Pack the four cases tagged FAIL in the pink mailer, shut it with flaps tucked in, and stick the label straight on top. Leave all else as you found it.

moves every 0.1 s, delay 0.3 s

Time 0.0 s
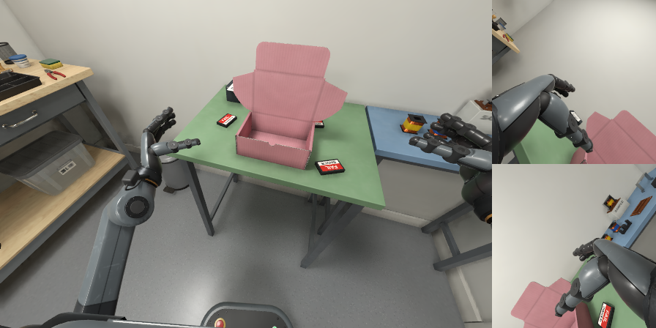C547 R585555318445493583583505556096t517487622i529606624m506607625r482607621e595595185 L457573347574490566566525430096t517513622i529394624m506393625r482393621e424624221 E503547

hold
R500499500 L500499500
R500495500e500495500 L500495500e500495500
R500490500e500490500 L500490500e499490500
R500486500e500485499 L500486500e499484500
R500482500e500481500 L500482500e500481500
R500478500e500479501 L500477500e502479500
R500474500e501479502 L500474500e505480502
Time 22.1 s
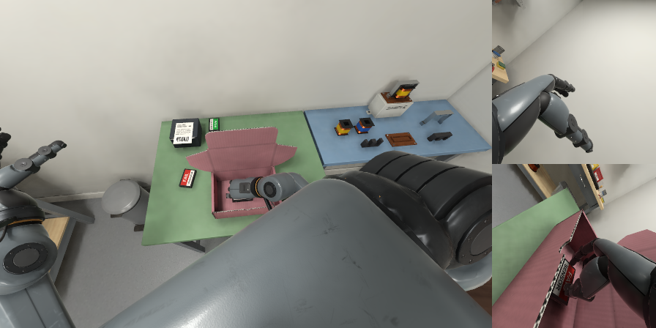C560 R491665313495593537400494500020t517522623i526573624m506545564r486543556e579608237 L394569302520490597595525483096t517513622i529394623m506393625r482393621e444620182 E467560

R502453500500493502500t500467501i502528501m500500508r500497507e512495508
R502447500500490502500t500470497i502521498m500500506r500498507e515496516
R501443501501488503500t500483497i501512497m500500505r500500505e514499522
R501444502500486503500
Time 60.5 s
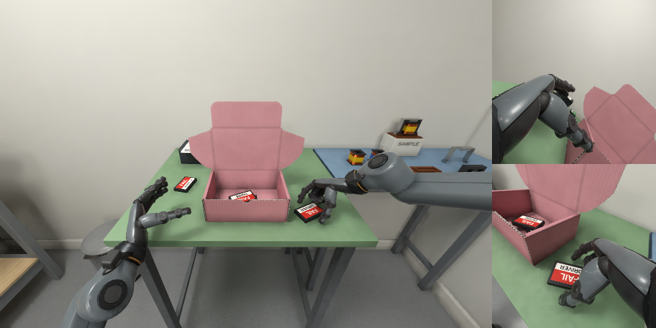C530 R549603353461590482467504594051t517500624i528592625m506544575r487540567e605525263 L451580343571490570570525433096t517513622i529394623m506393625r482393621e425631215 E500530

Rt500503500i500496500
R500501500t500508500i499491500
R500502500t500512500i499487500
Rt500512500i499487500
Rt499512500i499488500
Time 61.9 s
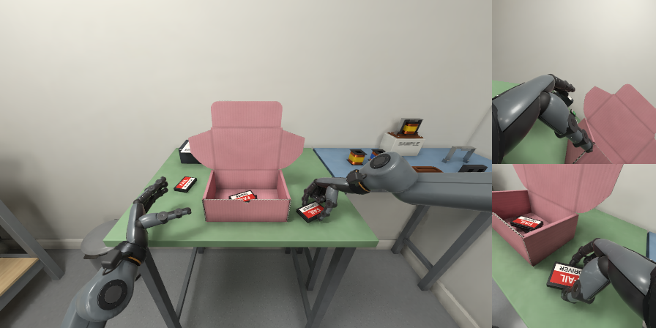C530 R551596353459590488471499596031t516511623i526573625m506544572r487540564e607524260 L451580343571490570570525433096t517513622i529394623m506393625r482393621e425631215 E500530

R520481501513511508500m500500497r500500497
R518484501512511508500
R518486501512511508500i499487497m500500497r500501497
R517487501513511509500
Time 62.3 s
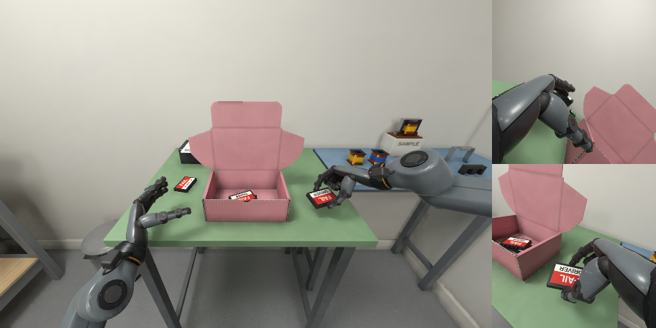C530 R557587354450586510486481597031t516511624i526573625m506544568r487540560e616530246 L451580343571490570570525433096t517513622i529394623m506393625r482393621e425631215 E500530

R518488501513511509500m500500497
R518490502512512508500t503515499m500501498r500501499
R516491503511512508500
R512493505511512509500
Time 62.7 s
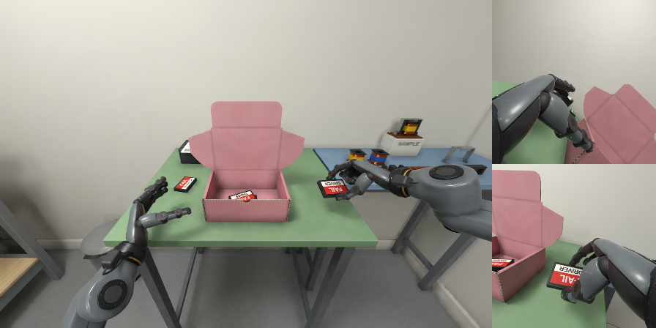C530 R565581356443575534505462592031t516511624i526573625m506544565r487541557e622541235 L451580343571490570570525433096t517513622i529394623m506393625r482393621e425631215 E500530

R509493507510512510500e504553496
R497492511506512511500
R485492514500511510500
R472493513495507506500
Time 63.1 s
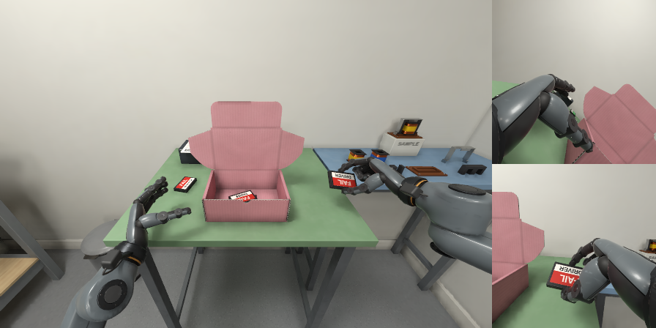C530 R570576359442560555527450583032t517511624i526573625m506545564r487542557e626562230 L451580343571490570570525433096t517513622i529394623m506393625r482393621e425631215 E500530

R466495510491504502500e499477529
R462495508489503500500e495487535
R457495506487503498500e494501541
R452496503486501497500e490509548
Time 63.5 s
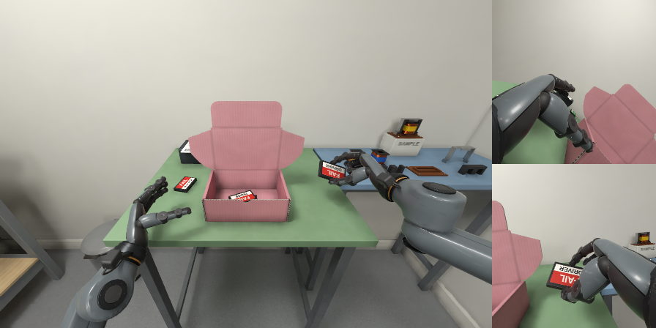C530 R558574364443559557541460582032t517511624i526573625m506545564r487542557e626561241 L451580343571490570570525433096t517513622i529394623m506393625r482393621e426631215 E500530

R447497501485500496500
R445497501484500495500
R444499501484500494500
R444503500485500494500
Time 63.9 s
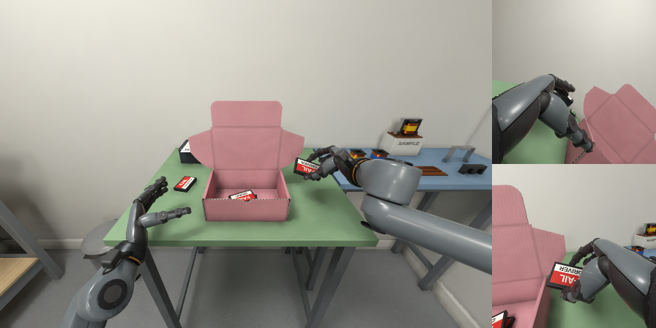C530 R540573365446571546541474588032t517511624i526573625m506545564r487542557e621564261 L451580343571490570570525433096t517513622i529394623m506393625r482393621e426631215 E500530

R446508499486501494500t504515499r500501500e459498552
R449513499486501494500 L500500500
R455520499488500495500
R462527499490500496500
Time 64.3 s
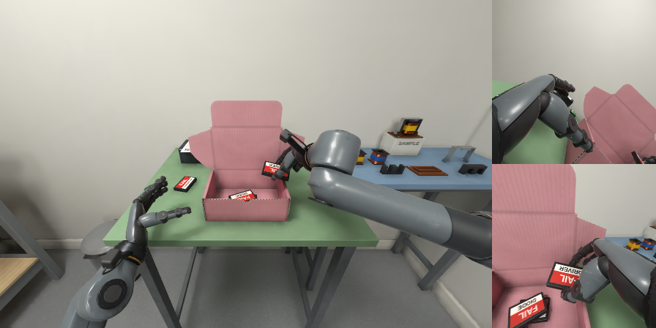C530 R516575365453584528539491591032t517510624i526573625m506545564r487542557e605566286 L451580343571490570570525433096t517513622i529394623m506393625r482393621e426631215 E500530

R474527500493500497500
R485523500496500499500
R494517500
R498512500499500500500
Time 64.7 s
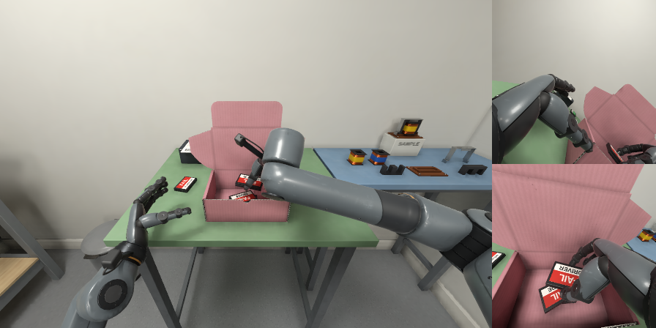C530 R499587364460590514539503592032t519510624i526573625m506545564r486543557e591568298 L451580343571490570570525433096t517513622i529394623m506393625r482393621e426631215 E500530

R499510500e500501500
R499510500e500500500
R499509500t501515499
R499509499
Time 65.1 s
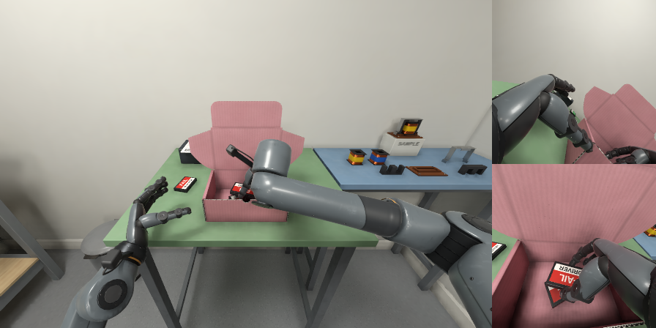C530 R498592364460591513539505592032t519510624i526573625m506545564r486543557e589570298 L451580343571490570570525433096t517513622i529394623m506393625r482393621e426631215 E500530

hold
R500502500
hold
hold
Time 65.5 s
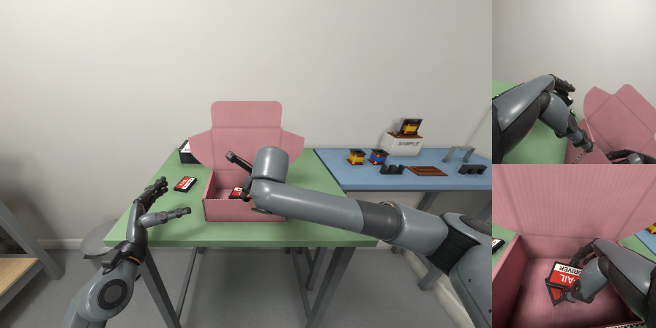C530 R497595364459590513539505592032t518510624i526573625m506545564r486543557e589571298 L451580343571490570570525433096t517513622i529394623m506393625r482393621e426631215 E500530

hold
Lm500508500r500502501
Lm500530495r502525501
Lm500553475r505554485
Li500501500m500551455r504559459
Lm500530458r502538447
Lm500509476
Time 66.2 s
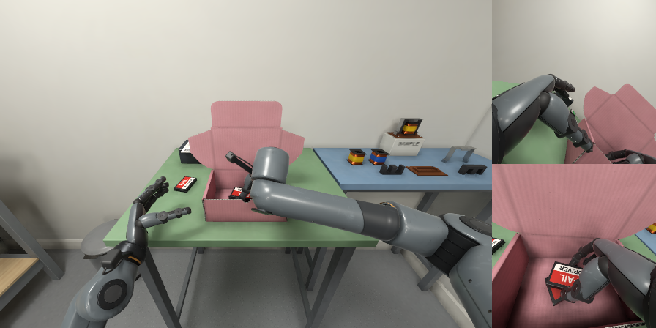C530 R497595364459590513539505592032t518510624i526573625m506545564r486543557e589571298 L451580343571490570570525433086t517513622i529394623m506427617r485422620e426631215 E500530

hold
Lm500500498r500500496
Rt501510499i499491498 L499500501500501501500t500498501i500501501
R500500500t500503500i500497500 L493502505498504507500
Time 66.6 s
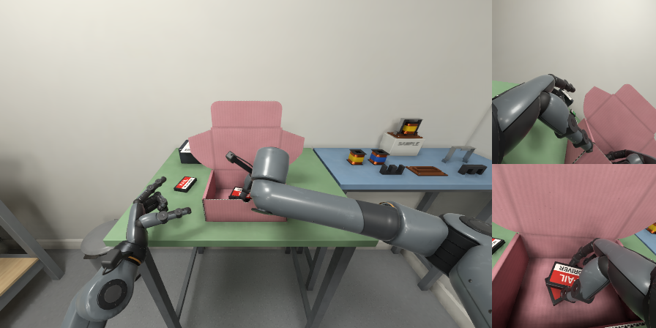C530 R497595364459590513539505592032t518510624i526573625m506545564r486543557e589571298 L451580343571490570570525433071t517513622i529395624m506456576r487460568e426631215 E500530

Rt500499500i500501500 L487504509497506512500
R499499500t500499500i500501500 L485505511497508515500
R501495500t500498500i500502500 L485506510496508516500
R506485500500499500500t500498500i500502500 L486507510495508516500e441456512
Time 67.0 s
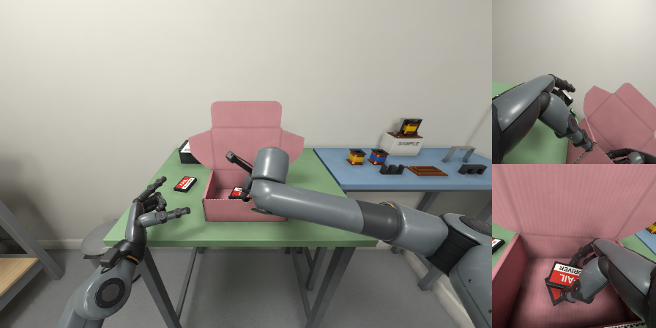C530 R497595364459590513539505592033t518510624i526574625m506545564r486543557e589571298 L449581345574496568566528430069t517511622i529396624m506456575r487460567e414628218 E500530

R514474499501497501500t500494500i501508500m500499502r500499502 L488506510495507516500
R523466497501495503500t499490500i501514500m500500506r500499505 L491505509494507516500
R531464497501494504500t499493500m500499507r500499505 L494502508494507516500
R536464497502493504500t500498500m500499507r500499506 L498499508493507515500
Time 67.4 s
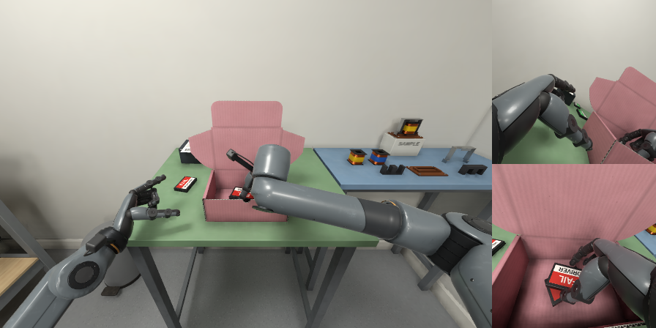C530 R499591364459590513538505592037t518507624i526577625m506545564r486543557e592569297 L443585349580518558549537421068t517511623i529396624m506456575r487460567e389611223 E500530

R538465497502493504500t500502500m500500505r500499505 L501497508491506515500
R538466497502492504500i500501500r500499504e528484473 L504495509490505515500
R538466496502492504500m500500502 L506493510490504516500
R538466496502493503500m500500501 L507493513490504516500
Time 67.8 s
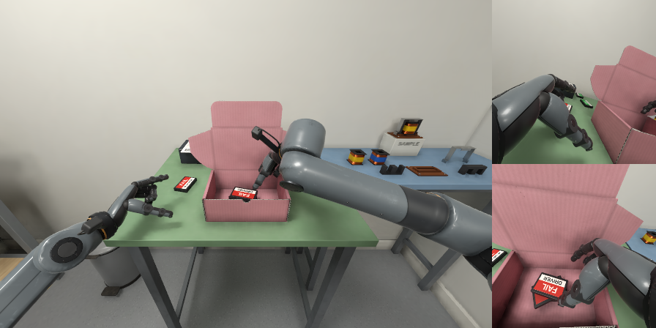C530 R512576363453588511529504595050t517500624i527589625m506543572r487541564e604564288 L441586352578542546531538413068t517511623i529396624m506456575r487460567e380600231 E500530

R538466497502493503500t500501500 L506493517490504515500
R537466498502493503500 L504495521490504515500
R536464498503494502500 L503496525490504515500
R535464497503495502500 L501498527491504515500
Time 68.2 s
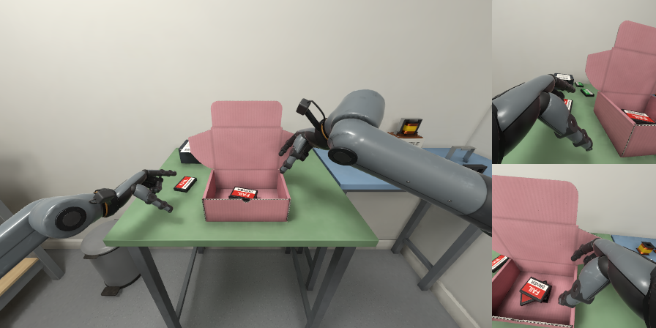C530 R528561361448585508519502598049t517501624i528590625m506544574r487540566e613558276 L443584357568565534517531406068t517511623i529396624m506456575r487460567e373584245 E500530

R535463497503495502500 L499499529491505516500
R535464497502495502500 L499501530492506516500
R535464497502495502500 L498502532492506516500
R535465497501496502500 L498504533492506516500
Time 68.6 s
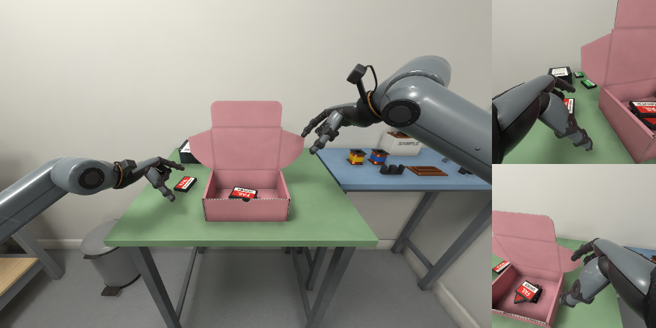C530 R546544360444582507509498600048t517502624i528590625m506544575r487540566e617553269 L443584369551584517504518402068t517511623i529396624m506456575r487460567e376576264 E500530

R535465497501496503500 L497505533493506516500
R530471497501497503500 L497508530494505514500
R523478497501498502500 L497510526495504512500
R512487498500499501500 L498507515497503507500
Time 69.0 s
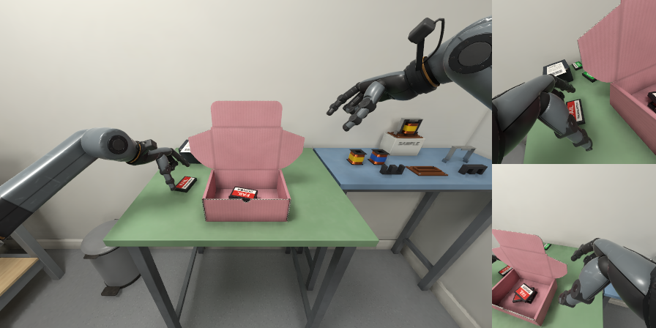C530 R559531359441581505503496600048t517502624i528590625m506544575r487540566e618550267 L442585380534594504493506400068t517511623i529396624m506456575r487460567e386571282 E500530

hold
hold
R499500499500500500500
hold
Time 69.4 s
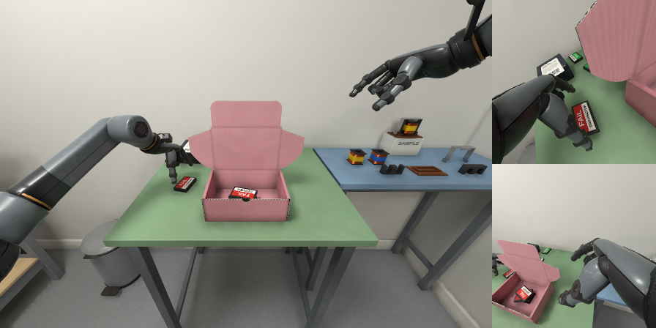C530 R567523358438579504501495600048t517502624i528590625m506544575r487540566e617548267 L440588389521598495487498401068t517511623i529396624m506456575r487460567e393569290 E500530

hold
hold
R500500500
hold
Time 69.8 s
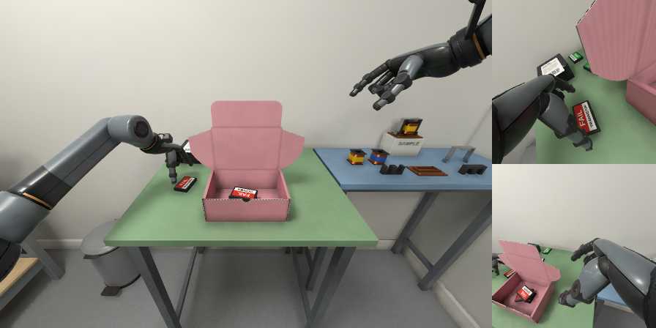C530 R567523358438579504500495600048t517502624i528590625m506544575r487540566e617548267 L440588389521598496487499401068t517511623i529396624m506456575r487460567e393569290 E500530

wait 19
L499511502
L499522503
L499524502
L499519501
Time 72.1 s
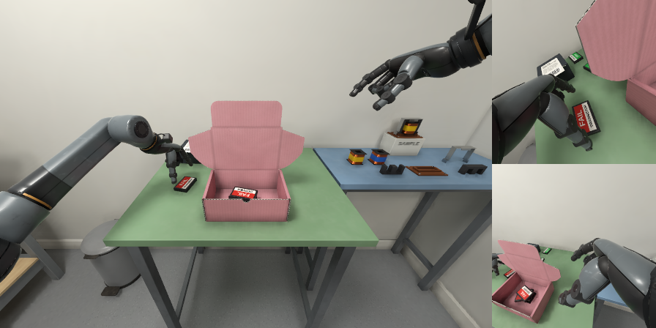C530 R567523358438579504501495600048t517502624i528590625m506544575r487540566e617548268 L440592390520598496487499401068t517511623i529396624m506456575r487460567e393569290 E500530

L500516500
L500515499
L500509499
hold
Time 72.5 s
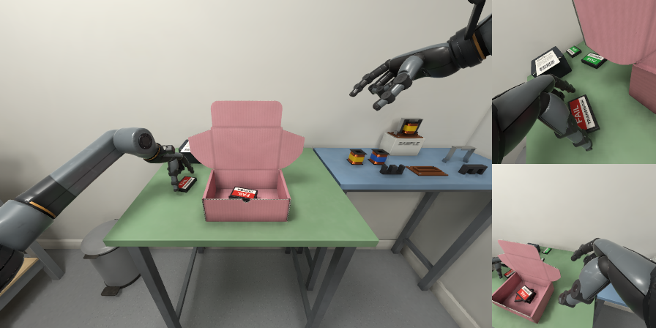C530 R567523358438579504501495600048t517502624i528590625m506544575r487540566e617548268 L440600390521598496487499401068t517511623i529396624m506456575r487460567e393573289 E500530

hold
hold
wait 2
Lt500492501i499507501
L500501500t500486501i499512501
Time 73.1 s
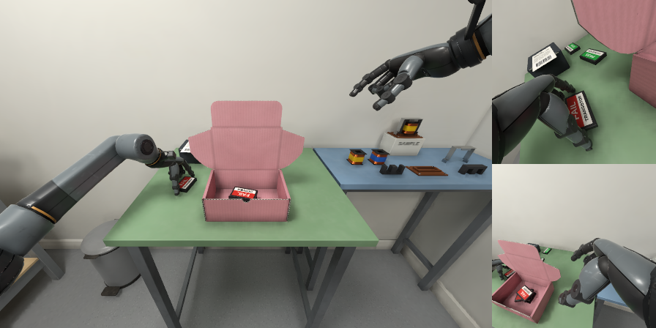C530 R567523358438579504501495600048t517502624i528590625m506544575r487540566e617548267 L440601390521598496487499401068t517511623i529396624m506456575r487460567e392574288 E500530

Lt500486500i499513500
L500502500t500489500i499510500
Lt500498500i500501500
Lt500494501i500504501m500500499r500500498
Lt500489501i499509501m500500497r500500497
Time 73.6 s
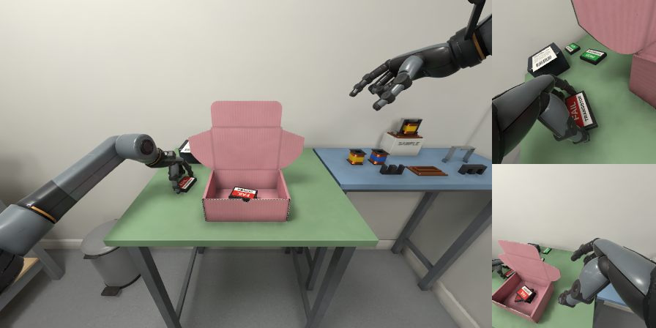C530 R567523358438579504501495600048t517502624i528590625m506544575r487540566e617548268 L440601390521598496487499401051t517499623i528407625m506456575r487460567e392574289 E500530

Lt500486501i499512501r500500497
L500500499m500500497r500500497
L501490496501498500500i499512501m500500497r500500497
L502476490503496499500t501487501m500500497r500500497
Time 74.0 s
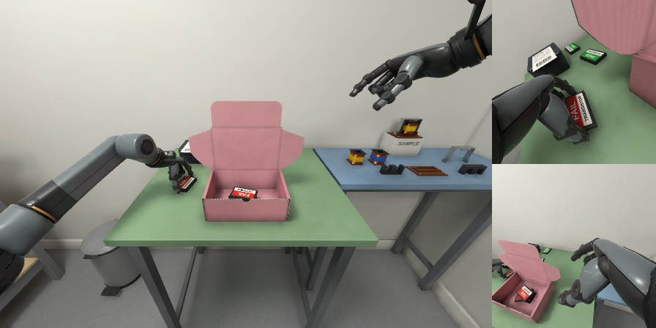C530 R567523358438579504501495600048t517502624i528590625m506544575r487540566e617548268 L440601390521598496487499401051t517499624i528408625m506456573r487460564e393574289 E500530

L505465476505492498500t502487501m500500497r500500497
L508464463507488497500
L510468456507487497500t503488500i499513500m500500497r500499497e476487470
L513472455505488497500
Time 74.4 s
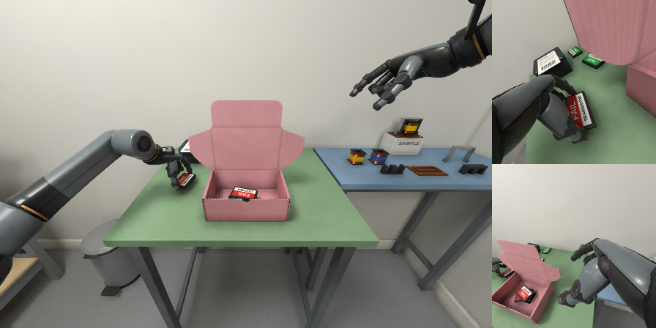C530 R567523358438579504500495600048t517502624i528590625m506544575r487540566e617548267 L442591383522597503496504400050t516498624i528407625m506456569r487460560e388571284 E500530

L520475460500491498500m500500497r500499498
L528477467494493498500
L540481482491492499500m500500497r500499499
L550487496491489501500
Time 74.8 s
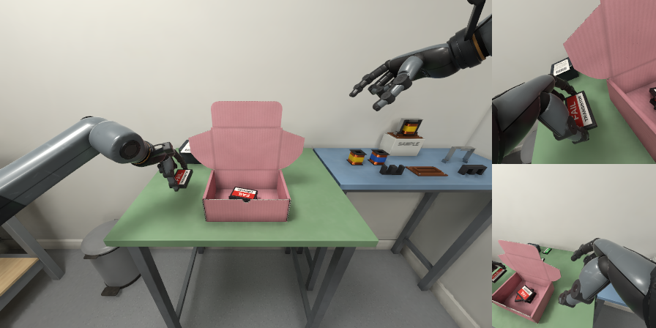C530 R567523358439579504500495600048t517502624i528590625m506544575r487540566e618548268 L447581367525596513512510401050t517499623i528408625m506456566r487459558e380565274 E500530

L554493504493486502500
L554497505496483502500
L552502504499482502500
L549508503500482502500e548497534
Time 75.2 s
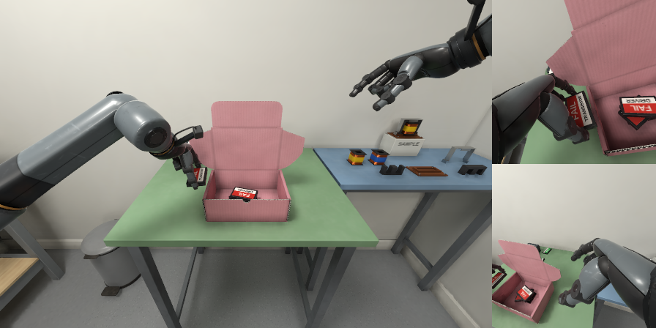C530 R567523358439579504501495600048t517502624i528590625m506544575r487540566e617548267 L469575363523597505531498405050t517499623i528408625m506456563r487458557e392561290 E500530

L543517503500484501500e544499525
L535524503500487501500e535495518
L522523502501491501500e522497510
Re501498497 L511519501501496500500e510503505
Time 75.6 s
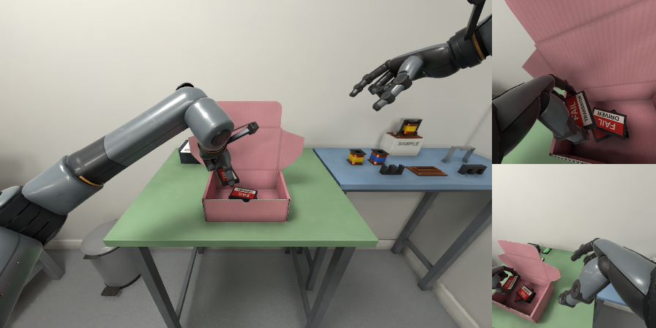C530 R567523358439579504501495600048t517502624i528590625m506544575r487540566e617548268 L487578364519598509552498414050t517499623i528408625m506456563r487458557e412558304 E500530

L504515500
L502511499500499500500
L501511499
L501510500
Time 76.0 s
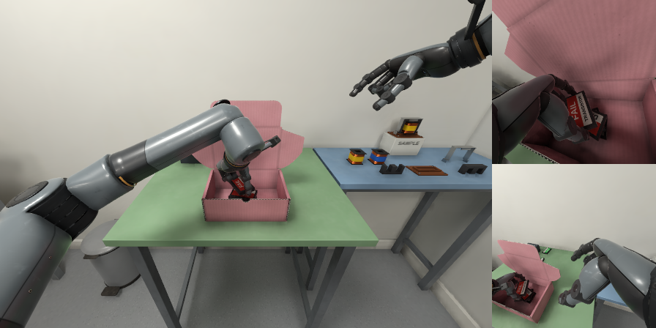C530 R567523358438579504501495600048t517502624i528590625m506544575r487540566e617548267 L493587365518598511559499419050t517499623i528408625m506456563r487458557e418559307 E500530

hold
L500501500
hold
hold
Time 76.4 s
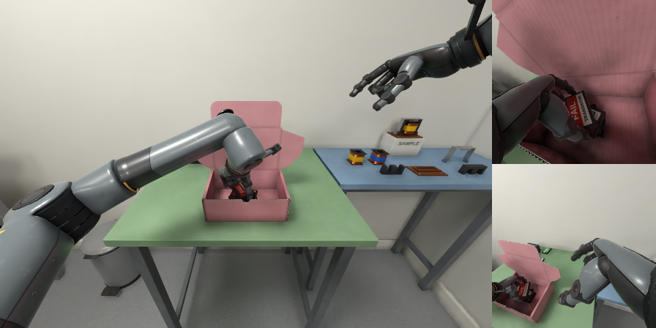C530 R567523358438579504501495600048t517502624i528590625m506544575r487540566e617548267 L494591365517598511559499420050t517499623i528408625m506456563r487458557e419560307 E500530

Lt501490501i499509501m500499500r500499500
L500498500t501497500i500503500m500499500r500499500
Lt500501500i500499500m500501500r500501500
L500496499t500501500i500499500m500501500r500501500
L499487499501501499500t500502500i500498500
L497476500501503499500t500502500i500498500
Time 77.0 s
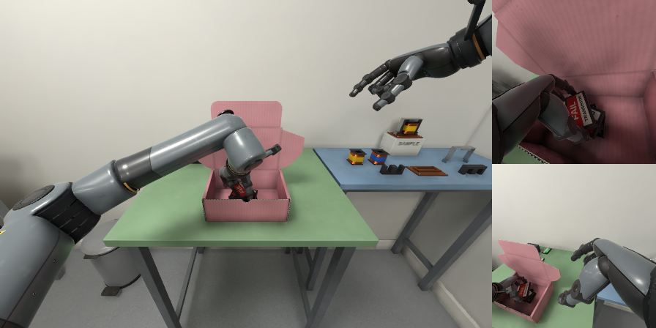C530 R567523358438579504501495600048t517502624i528590625m506544575r487540566e617548267 L494591365517598511559499420052t517499623i528407625m506455563r486457557e419560307 E500530

L495471500501504498500t500506500i500495500m500500502r500500502
L495473499501504498500t500510499i501492500m500500506r500501505
L497484499501503498500r500501505
L499494500m500500506r500501506
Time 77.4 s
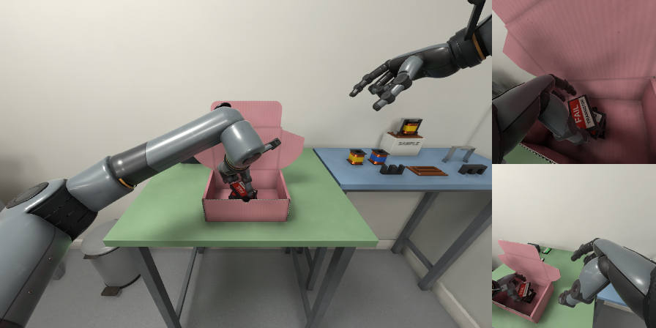C530 R567523358438579504501495600048t517502624i528590625m506544575r487540566e617548267 L493584365519598512557499418055t517502623i528404625m506456563r487458557e417556306 E500530

Li500499500m500500506r500501505
Lm500500505
Lr500500502
hold
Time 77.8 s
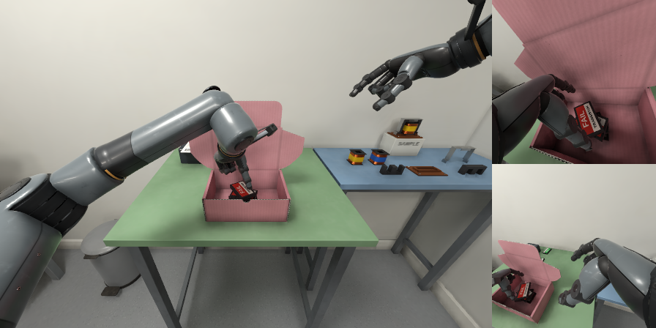C530 R567523358438579504501495600048t517502624i528590625m506544575r487540566e617548267 L492578365521597512554499416068t516511622i529397624m506456571r487460565e415555305 E500530

Lm500500505
Li500499500m500498521
Lt500501500i500498499m500477541
Lt500502500m500445543
Li500497499m500447527
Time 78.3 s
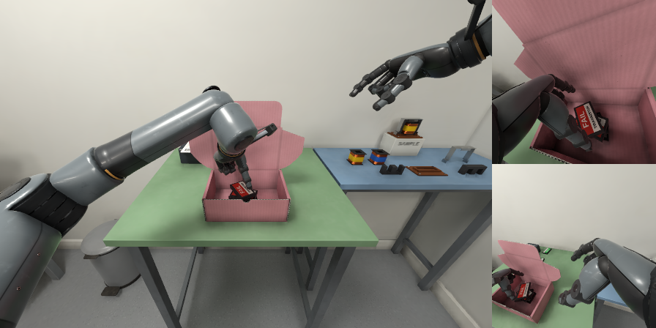C530 R567523358438579504501495600048t517502624i528590625m506544575r487540566e617548267 L492578365521597512554499416068t516511622i529396624m506457582r487460566e415555305 E500530

Lm500464508
Lm500482500
Lm500491499
hold
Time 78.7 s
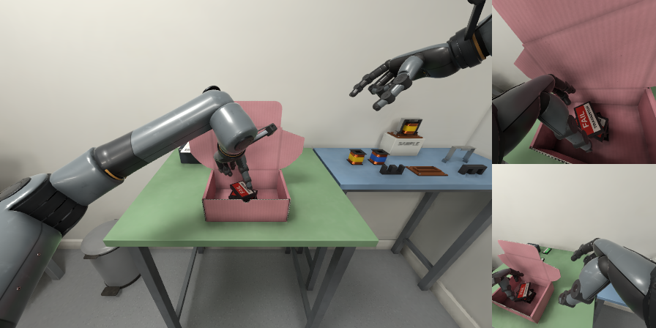C530 R567523358438579504501495600048t517502624i528590625m506544575r487540566e617548267 L492578365521597512554499416096t516513622i529395624m506402626r487460566e415555305 E500530

Ri500501500
Rt500497500i500504500m500500508
Rt500492500i501509500m500510530
Rt500488499i501510500m500538546
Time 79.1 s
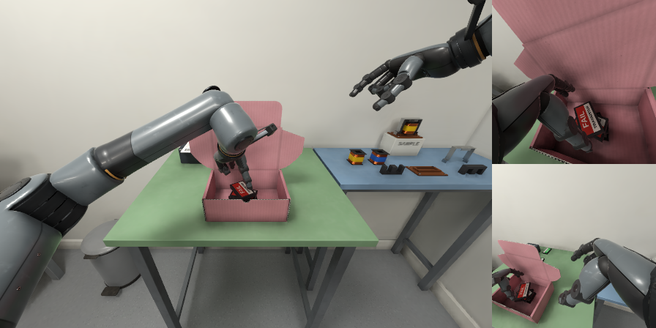C530 R567523358438579504501495600048t517502624i528591625m506544575r487540566e617548267 L492578365521597512554499416096t516513622i529394623m506393625r487460566e415555305 E500530

Rt500489498i501510498m500560538
Rt500493498i501507498m500545519
Rm500526502
Rm500511499
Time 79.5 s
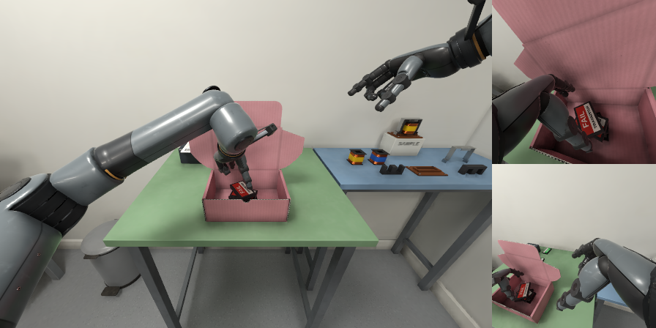C530 R567523358438579504501495600083t517491623i529602625m506578622r487540566e617548267 L492578365521597512554499416096t516513622i529394623m506393625r487460566e415555305 E500530

hold
hold
R493498503t500512502i499491502m500493500 L498485498501505499500t500488502i500505501m500505500
R485496507t500517502i499485501m500488500 L495469496502510497500t500482502i499510501m500511500
